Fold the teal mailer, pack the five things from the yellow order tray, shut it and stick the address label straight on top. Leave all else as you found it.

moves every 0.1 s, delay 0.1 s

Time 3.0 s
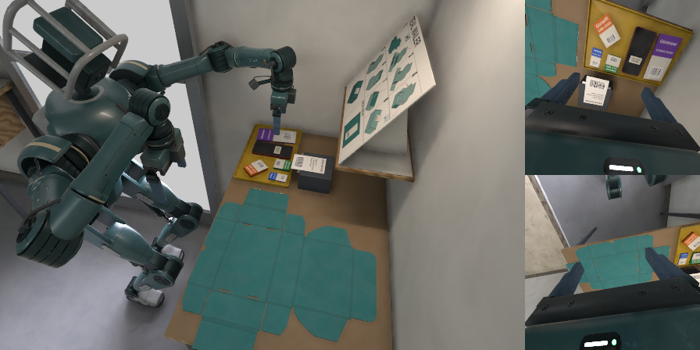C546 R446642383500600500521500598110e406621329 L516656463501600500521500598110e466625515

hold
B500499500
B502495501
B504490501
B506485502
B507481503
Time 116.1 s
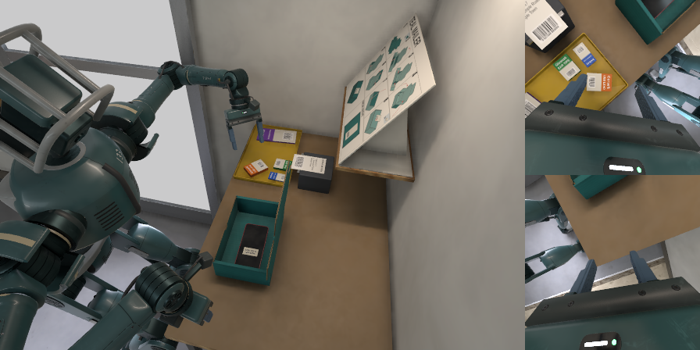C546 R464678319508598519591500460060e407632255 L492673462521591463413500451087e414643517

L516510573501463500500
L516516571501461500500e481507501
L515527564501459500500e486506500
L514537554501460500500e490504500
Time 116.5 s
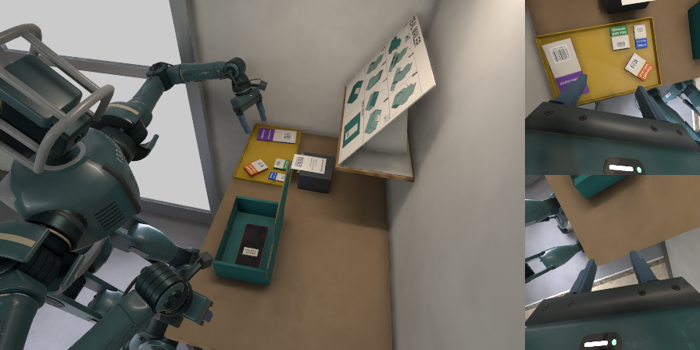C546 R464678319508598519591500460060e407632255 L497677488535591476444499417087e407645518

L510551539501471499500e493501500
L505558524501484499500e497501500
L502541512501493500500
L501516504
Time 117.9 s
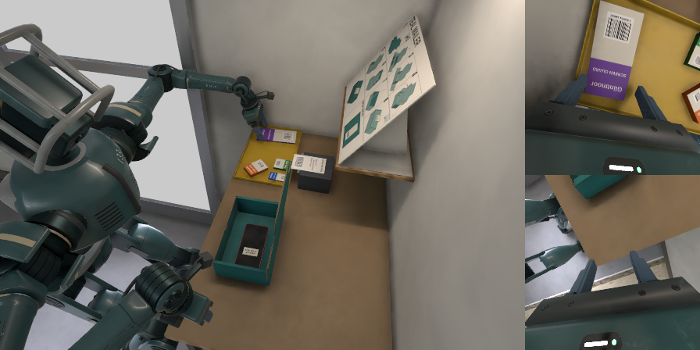C546 R464678319508598519591500460060e407632255 L505701508537593494484500401086e409646518

L505508502
L503511500
L502511500
L501507500
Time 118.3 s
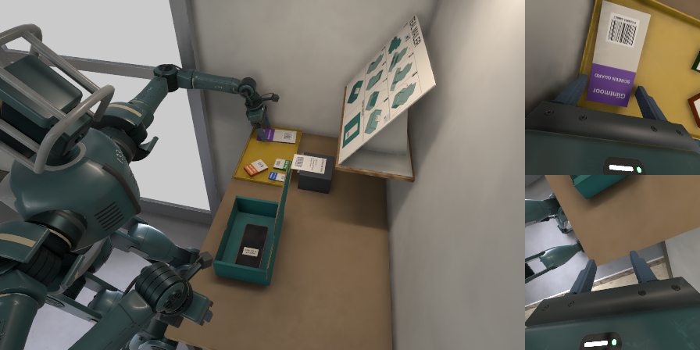C546 R464678319508598519591500460060e407632255 L507704509534594495483500401086e413645517

L501503500500500500491
L500503501
L500503502500500501491
L500503502500500501491
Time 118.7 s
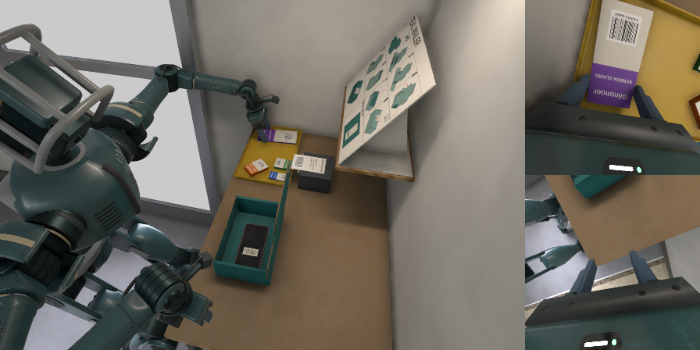C546 R464678319508598519591500460060e407632255 L508705509534594494483500401078e414645517

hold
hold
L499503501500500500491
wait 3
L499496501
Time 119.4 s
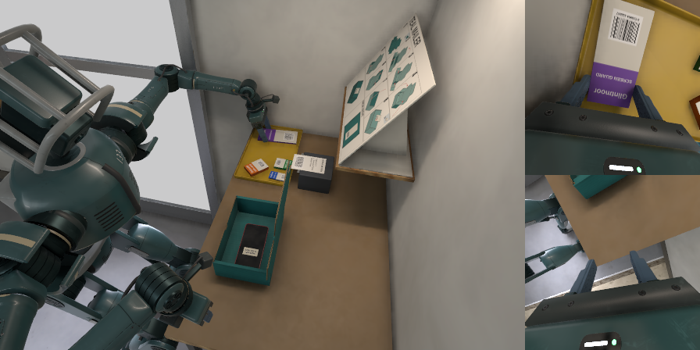C546 R464678319508598519591500460060e407632255 L508705509534594494483500401076e414645517

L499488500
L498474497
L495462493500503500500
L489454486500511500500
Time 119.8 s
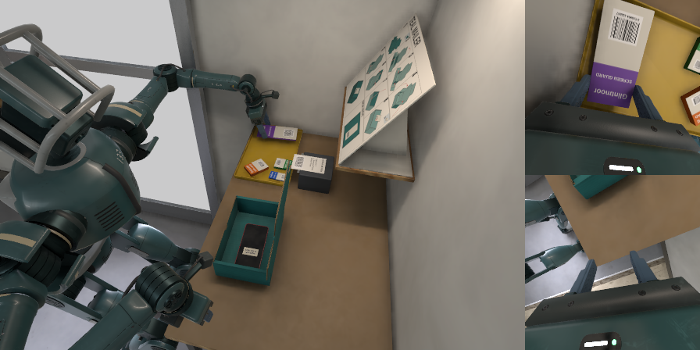C546 R464678319508598519591500460060e407632255 L507698509534594494483500401076e413645517

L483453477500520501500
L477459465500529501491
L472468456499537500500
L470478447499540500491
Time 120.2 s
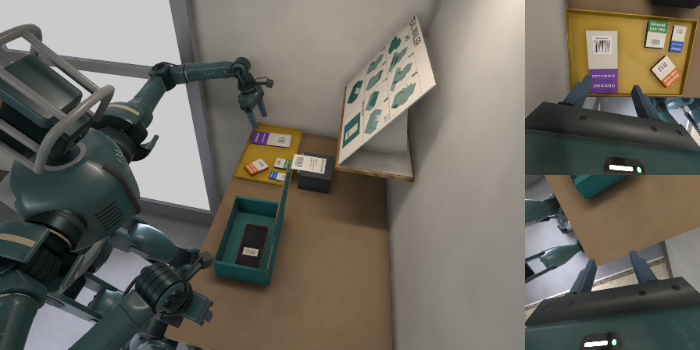C546 R464678319508598519591500460060e407632255 L497678495529594482446500416069e409645518

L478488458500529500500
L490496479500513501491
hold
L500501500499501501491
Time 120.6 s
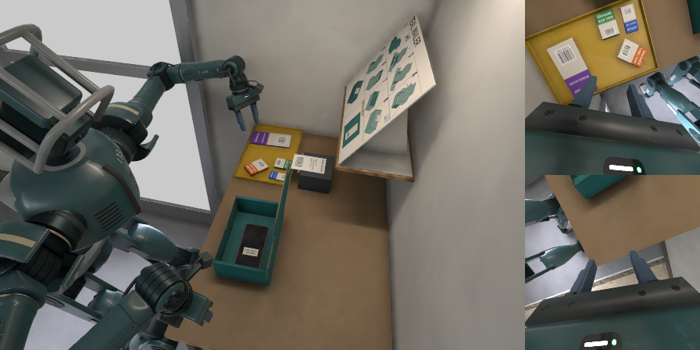C546 R464678319508598519591500460060e407632255 L491675484523594475426501433055e409645518

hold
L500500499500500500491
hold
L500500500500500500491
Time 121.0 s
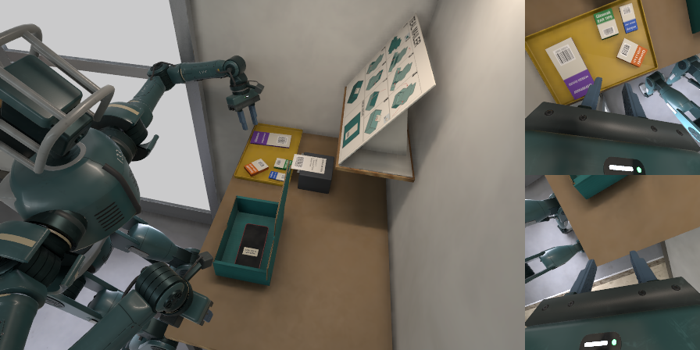C546 R464678319508598519591500460060e407632255 L491675484523594475426500433037e409645518

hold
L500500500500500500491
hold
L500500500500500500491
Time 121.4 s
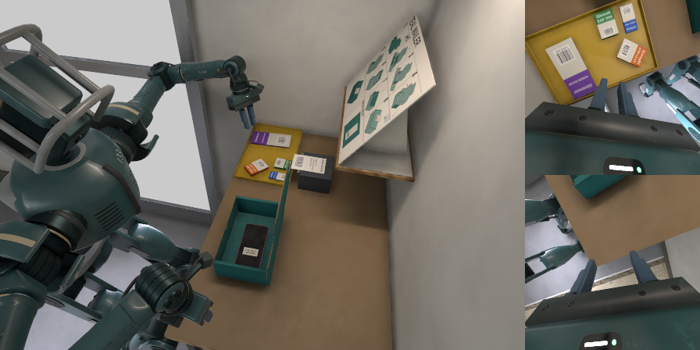C546 R464678319508598519591500460060e407632255 L491675484523594475426500433020e409645518

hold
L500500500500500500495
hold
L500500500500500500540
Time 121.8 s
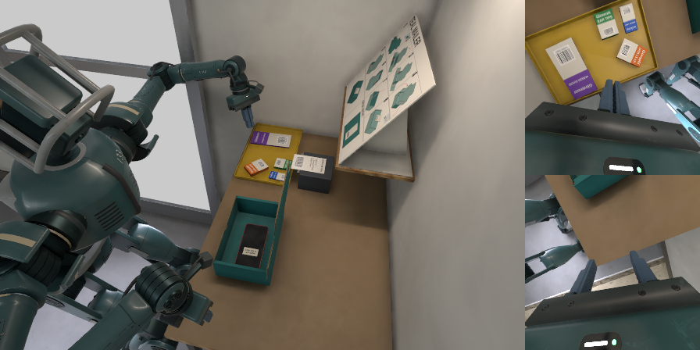C546 R464678319508598519591500460060e407632255 L491675484523594475426500433002e409645518

L507507507500493499540
L518518517499482498540
L525526525498475497540
L527528528498473496540
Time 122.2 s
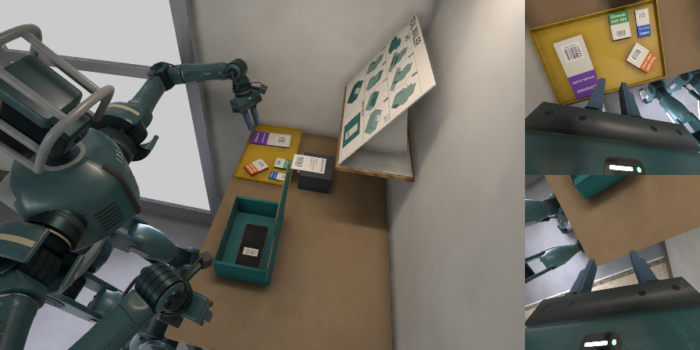C546 R464678319508598519591500460060e407632255 L496680488528593478438500422030e409645518

L527527528499473496540
L527527528499473496540
L522525522499478497538
L516522514500485498500
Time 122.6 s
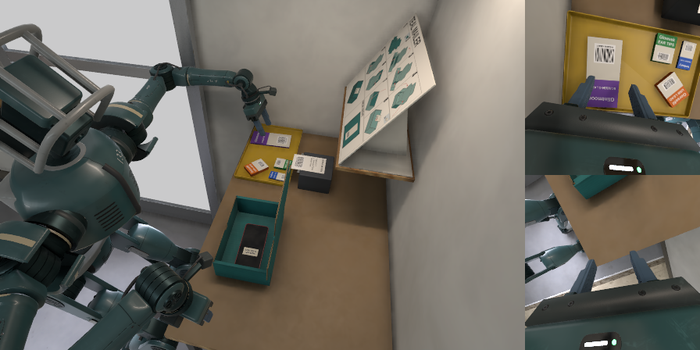C546 R464678319508598519591500460060e407632255 L507692500539591488472500404066e411644518

L510518506500493499500
L506516501
L504516500
L504515500
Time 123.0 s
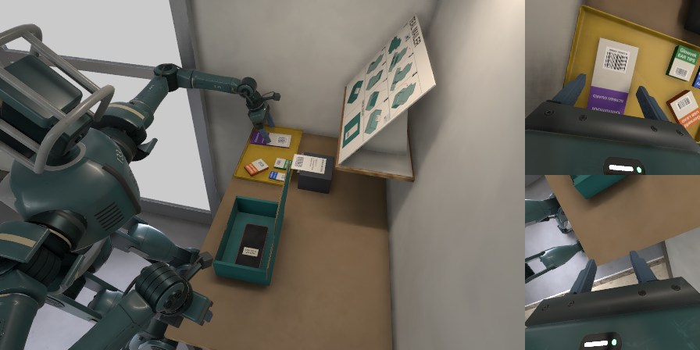C546 R464678319508598519591500460060e407632255 L511699502541591492481500402091e414645517

L503514499
L503513499500500500491
L502509500
L501504500500500500491
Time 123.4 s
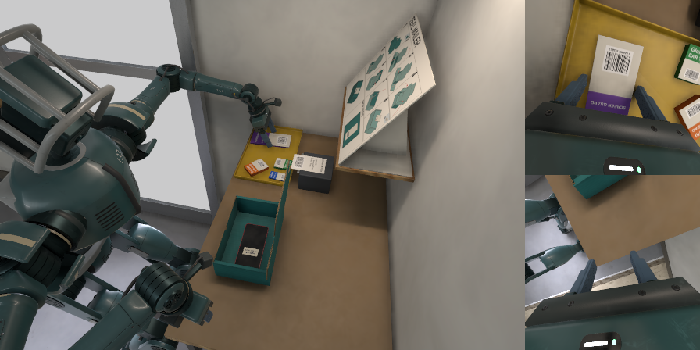C546 R464678319508598519591500460060e407632255 L513705502541591492481500402082e416645517

L500502500500500500491
L500502500500500500491
hold
L500503500500500500491
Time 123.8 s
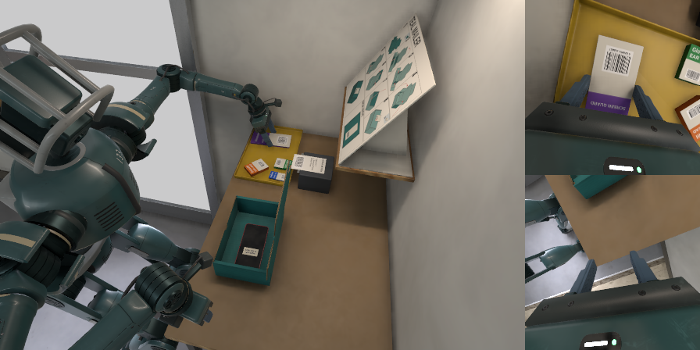C546 R464678319508598519591500460060e407632255 L513705502541591492481500402076e416645517

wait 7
L500496500
L500488500
L499473498
L497462494500503500500
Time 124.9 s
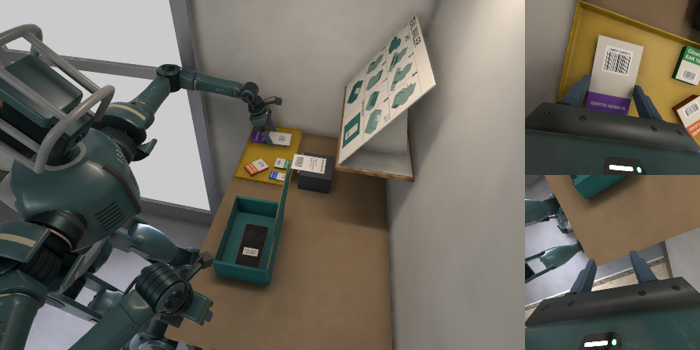C546 R464678319508598519591500460060e407632255 L513700501541591492481500402076e415645517

L493453486500510500500
L489451476500519500500
L483457462499530500500
L478467451499537501500
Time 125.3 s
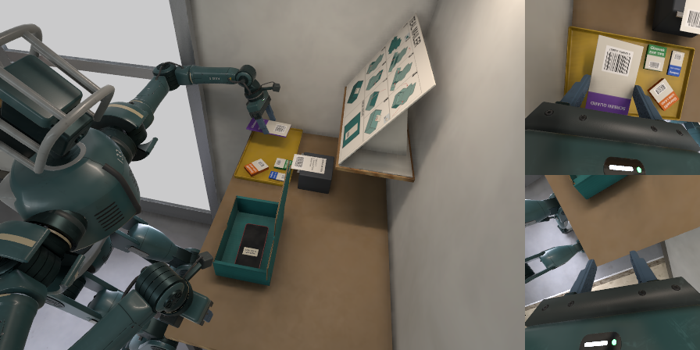C546 R464678319508598519591500460060e407632255 L508681492538591482456500410076e414644517

L476478442500538501500
L475485437500536500500
L476492435499534500500
L478497434499532501500
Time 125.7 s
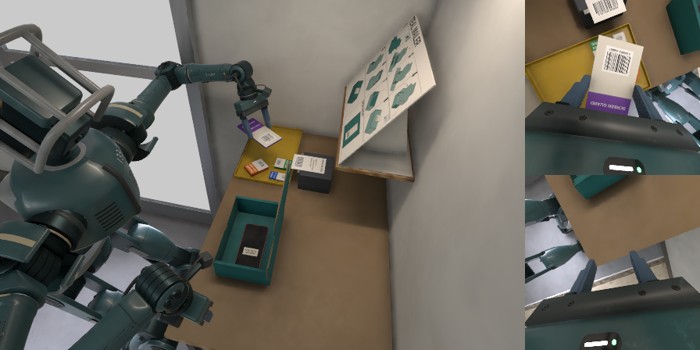C546 R464678319508598519591500460060e407632255 L497674467524591466417501444075e418643516

Re499500500 L480500433499530501500e527494492
L481502433499528501500e531492490
L484502434499527500500e536490486
L486504434499526500500e543492480
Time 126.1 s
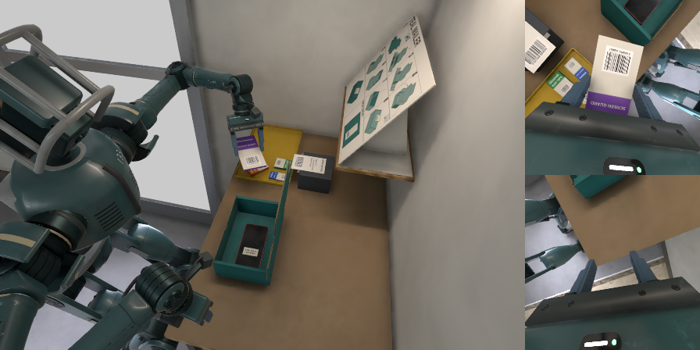C546 R464678319508598519591500460060e407632255 L490674442509591459403500478075e427641514

L490504434499526500500e548494474
L493505434499524500500e551494466
L498506435500518500500e549493462
L501507435500511500500e546493457
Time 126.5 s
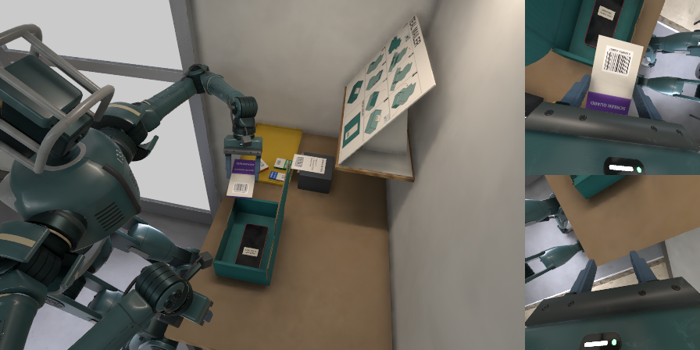C546 R464678319508598519591500460060e407632255 L486676411493591459401500516075e452637498

L506507435499505500500
L511508436
L517509437
L519509442
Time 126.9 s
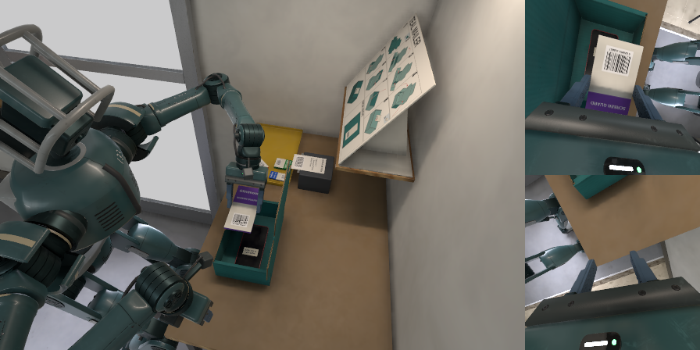C546 R464678319508598519591500460060e407632255 L490680384490591459402499521075e468636477

L514506463
hold
hold
L501500502500500499500
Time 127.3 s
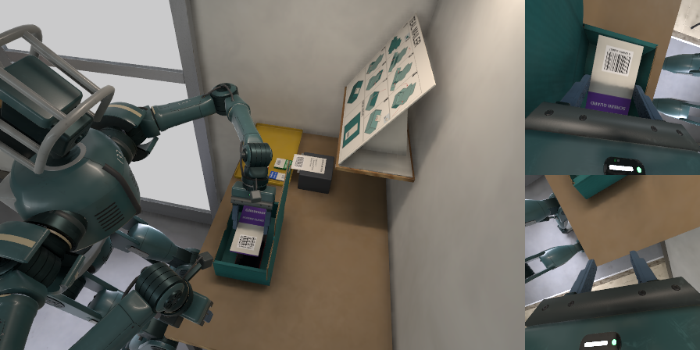C546 R464678319508598519591500460060e407632255 L493681375491591459402500521075e473636468

hold
hold
hold
L500518500
L500537500500500501500
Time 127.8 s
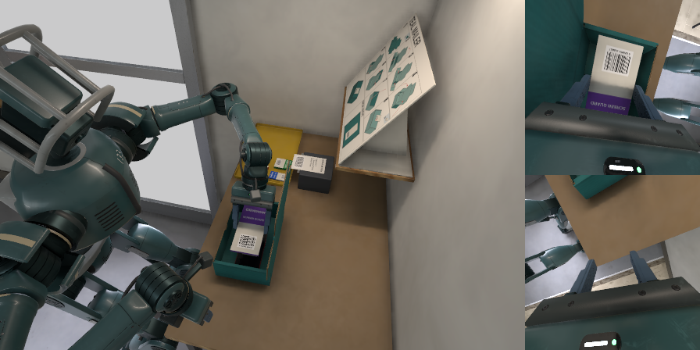C546 R464678319508598519591500460060e407632255 L493681375491591459402500521076e472636468

L500546500e501520501
L501541500e501516499
L500530500
L500519500500500500514
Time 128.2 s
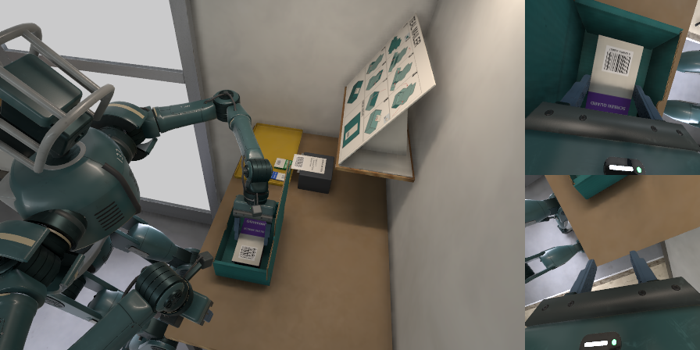C546 R464678319508598519591500460060e407632255 L493699375491591459402499521075e473645468

L500508500
hold
hold
hold
